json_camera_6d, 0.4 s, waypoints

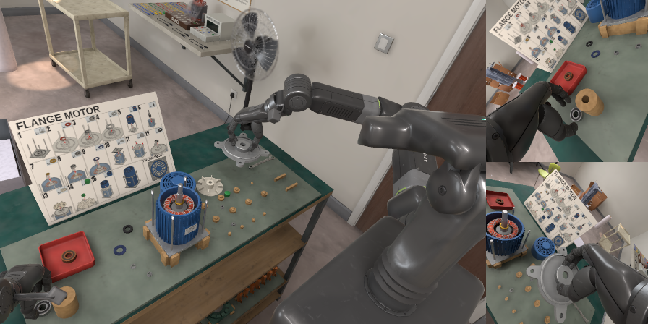R 0 -52 918, -17 76 62, -90 -38 22, 37, tips 15 21 124, 23 72 125, 6 73 126, -10 43 56, -22 42 51. L -446 302 701, -16 76 63, 18 65 -74, 43, tips 15 -18 124, 24 -76 125, 6 -76 125, -10 -40 66, -21 -39 59. Base. Camera 1664, 17 -76 -62
{"right": {"position": [0.000, -0.052, 0.918], "rotation": [-0.406, 0.521, -0.751, -0.898, -0.379, 0.223], "gripper": 0.037, "thumb": [0.015, 0.021, 0.124], "index": [0.023, 0.072, 0.125], "middle": [0.006, 0.073, 0.126], "ring": [-0.010, 0.043, 0.056], "little": [-0.022, 0.042, 0.051]}, "left": {"position": [-0.446, 0.302, 0.701], "rotation": [0.969, 0.008, 0.245, 0.182, 0.648, -0.740], "gripper": 0.043, "thumb": [0.015, -0.018, 0.124], "index": [0.024, -0.076, 0.125], "middle": [0.006, -0.076, 0.125], "ring": [-0.010, -0.040, 0.066], "little": [-0.021, -0.039, 0.059]}, "base": [0.000, 0.000, 0.000]}

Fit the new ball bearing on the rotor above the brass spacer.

{"right": {"position": [0.000, -0.053, 0.917], "rotation": [-0.407, 0.521, -0.750, -0.898, -0.380, 0.223], "gripper": 0.022, "thumb": [0.017, 0.041, 0.119], "index": [0.023, 0.063, 0.123], "middle": [0.006, 0.063, 0.122], "ring": [-0.010, 0.043, 0.055], "little": [-0.022, 0.042, 0.051]}, "left": {"position": [-0.451, 0.328, 0.726], "rotation": [0.970, 0.009, 0.245, 0.181, 0.647, -0.741], "gripper": 0.043, "thumb": [0.015, -0.018, 0.124], "index": [0.024, -0.076, 0.125], "middle": [0.006, -0.076, 0.125], "ring": [-0.010, -0.040, 0.065], "little": [-0.022, -0.039, 0.059]}, "base": [0.000, 0.000, 0.000]}
